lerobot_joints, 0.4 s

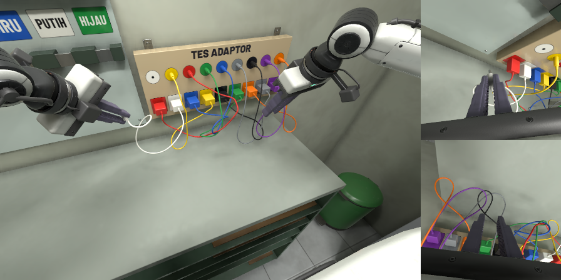R joints 106 79 -94 114 83 -74 31, 502 -372 191, 48 5 -88, -10 99 0, 26. L joints 85 34 -74 100 -114 66 94, 602 40 212, 57 -39 -73, 25 -76 60, 10. Torso joints 372. Base. Head -22 43. Camera 147 -31 496, 68 -27 -68, -38 -93 0
{"right_j1.pos": 105.8, "right_j2.pos": 78.7, "right_j3.pos": -93.9, "right_j4.pos": 114.0, "right_j5.pos": 83.1, "right_j6.pos": -74.5, "right_j7.pos": 30.7, "right_grip.pos": 20, "left_j1.pos": 85.4, "left_j2.pos": 33.9, "left_j3.pos": -74.4, "left_j4.pos": 100.2, "left_j5.pos": -114.4, "left_j6.pos": 66.3, "left_j7.pos": 94.2, "left_grip.pos": 8, "t1.pos": 371.6, "forward.pos": 0.0, "left.pos": 0.0, "turn_left.pos": 0.0, "pan.pos": -22.1, "tilt.pos": 43.1}

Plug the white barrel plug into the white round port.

{"right_j1.pos": 105.8, "right_j2.pos": 78.8, "right_j3.pos": -93.9, "right_j4.pos": 114.0, "right_j5.pos": 83.1, "right_j6.pos": -74.5, "right_j7.pos": 30.6, "right_grip.pos": 20, "left_j1.pos": 83.5, "left_j2.pos": 26.3, "left_j3.pos": -68.6, "left_j4.pos": 88.1, "left_j5.pos": -105.4, "left_j6.pos": 53.3, "left_j7.pos": 76.0, "left_grip.pos": 0, "t1.pos": 371.5, "forward.pos": 0.0, "left.pos": 0.0, "turn_left.pos": 0.0, "pan.pos": -22.0, "tilt.pos": 43.1}
